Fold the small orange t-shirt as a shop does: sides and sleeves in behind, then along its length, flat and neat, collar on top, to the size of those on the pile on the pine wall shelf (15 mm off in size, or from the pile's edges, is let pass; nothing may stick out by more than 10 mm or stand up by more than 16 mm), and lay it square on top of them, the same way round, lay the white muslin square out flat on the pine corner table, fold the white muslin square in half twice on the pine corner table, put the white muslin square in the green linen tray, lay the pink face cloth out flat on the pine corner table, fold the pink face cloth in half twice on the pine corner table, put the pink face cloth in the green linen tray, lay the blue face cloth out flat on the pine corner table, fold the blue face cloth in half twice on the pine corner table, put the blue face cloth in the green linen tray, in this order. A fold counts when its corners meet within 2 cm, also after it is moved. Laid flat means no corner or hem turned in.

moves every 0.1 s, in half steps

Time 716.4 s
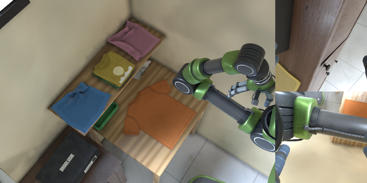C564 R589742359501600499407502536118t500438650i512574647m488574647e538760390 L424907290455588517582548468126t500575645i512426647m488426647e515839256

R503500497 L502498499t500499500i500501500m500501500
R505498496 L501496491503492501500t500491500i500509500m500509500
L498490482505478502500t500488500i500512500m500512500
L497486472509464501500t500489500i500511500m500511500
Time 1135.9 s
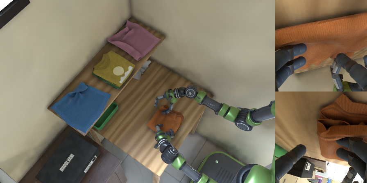C564 R515917423443572460577531445046t500468646i512531647m488531647e634883390 L521917389521570569422469555045t500532645i512470646m488469646e591887287

R527498497 L481500494
R532498495 L479500494i500499500
R533498493 L477500495
R537500492 L474498498
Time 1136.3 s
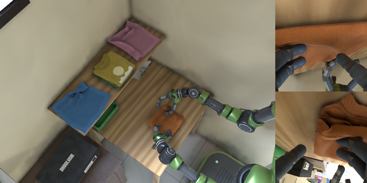C564 R520917423443572460577531445046t500468646i512530647m488531647e637884388 L518917388521570569422469555045t500532645i512469646m488469646e589886288

R539500489 L473498501
R542500486 L472498503i500500501
R540498482 L472500505
R542498480 L473498507
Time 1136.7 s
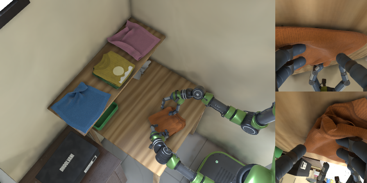C564 R526917421443572460577531445045t500468646i512530647m488531647e642885385 L513917389521570569422469555046t500532645i512469647m488469646e586886290

R540498476 L472498512i500501500
R540498474 L475498513
R538500470 L476498517
R535500467 L479498518
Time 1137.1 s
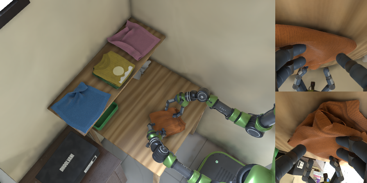C564 R532917417443572460577531445045t500468646i512530647m488531647e648886381 L509917391521570569422469555046t500532645i512469647m488469646e582886293

R533500466 L480498522
R530498464 L482498523
R526498466 L487500523i500501499
R524498464 L489498523
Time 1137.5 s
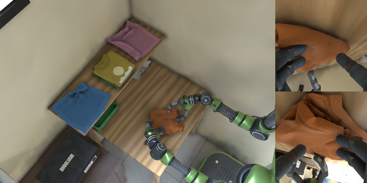C564 R536917411443572460577531445045t500468646i512530647m488531647e654886377 L506917395521570569423469555045t500532645i512470647m488469646e578885296

R520498466 L491498524
R516500467 L493498523
R514498468 L497498522
R512498473 L498498520
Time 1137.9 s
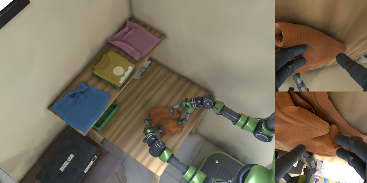C564 R539917406443572460577531445045t500468646i512530647m488531647e658886375 L505917399521570569422469555045t500532645i512470646m488469646e576885298

R509498476 L499498517
R507494483 L499494511
R504488488 L500488506
R502484495 L501482502
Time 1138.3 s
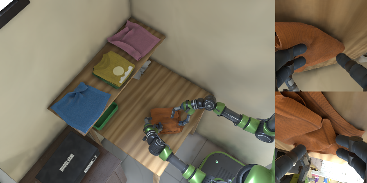C564 R540916404443572460577531445045t500468646i512530647m488531647e660886374 L505916401521570569422469555045t500532645i512470646m488469646e575884299

R501480497 L502478499
R502472499 L502472499
R502462499 L502464499
R502458499 L502458499
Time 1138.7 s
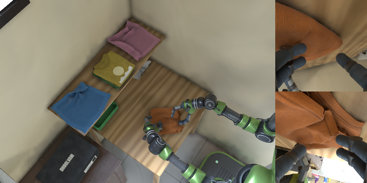C564 R540912404443572460577531445045t500468646i512530647m488531647e660886374 L505912401521570569422469555045t500532645i512470646m488469646e575884299

R499458503 L501458496
R491464518 L490466478
R481474536 L480480458
R473482551 L472490442
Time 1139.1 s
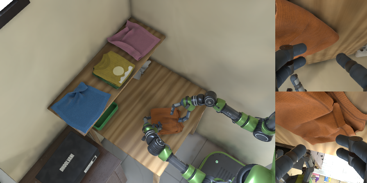C564 R538906407443572460577531445045t500468646i512530647m488531647e657886375 L503907397521570569422469555045t500532645i512470646m488469646e574884299

R469486559 L468498437
R468488562 L467498433
R469488559 L470498436
R479490543 L479498452
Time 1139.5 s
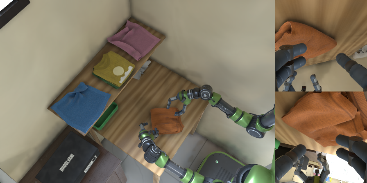C564 R533905415443572460578531445045t500468646i512530647m488531647e649886380 L498907388521570569422469555045t500532645i512470646m488469646e574885297

R489494525
hold
L500500494
hold
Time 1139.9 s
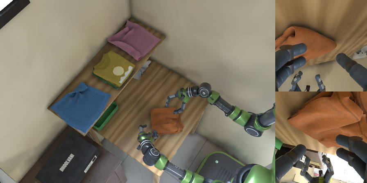C564 R532904418443572460578531445045t500468646i512530647m488531647e647886382 L497907385521570569423469555045t500532645i512470646m488469646e574885296

hold
R489504504 L526500508
R477508506 L551502519
R467510509 L572504526
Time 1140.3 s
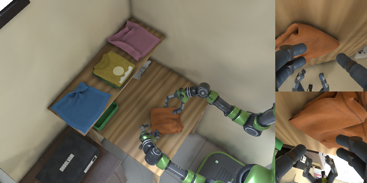C564 R529905419443572460577531445045t500468646i512530647m488531647e646886383 L501907386521570569422469555045t500532645i512470646m488469646e576885295

R463512510 L577504529
R461514511 L581506527
R460514512 L582506529
R460514512 L582506529
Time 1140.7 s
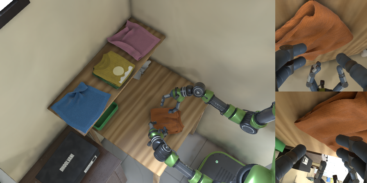C564 R523908421443572460578531445045t500468646i512530647m488531647e641885386 L513908391521570568422469555045t500532645i512470646m488469646e583886292

R464514512 L579508528
R473522509 L558516521
R485528505 L535528509
R496536499 L516536503
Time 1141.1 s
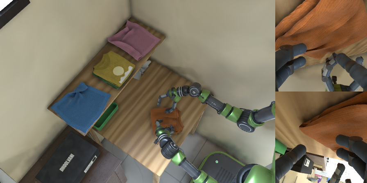C564 R519911422443572460578531445045t500468646i512530647m488531647e637884388 L522911394521570569422469555045t500532645i512470646m488469646e588886289

R500538500 L506538500
R502532499 L502532499
R502524499 L502522499
R502516499 L501516497
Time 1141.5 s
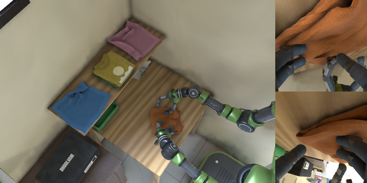C564 R519916423443572460577531445045t500468646i512530647m488531647e637884388 L522916394521570569422469555045t500532645i512470646m488469646e588886289

R502514499 L501512497
hold
hold
R505502496 L497502497i500499501
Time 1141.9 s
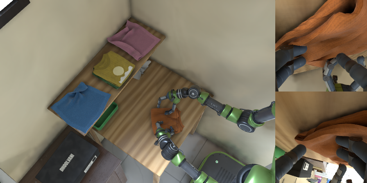C564 R519918423443572460577531445045t500468646i512530646m488531647e637884388 L522918394521570569422469555045t500532645i512470646m488469646e589886289

R511500494 L494500496
R516500490 L491500492
R521500488 L489500491
R525500487 L486500490i500499500
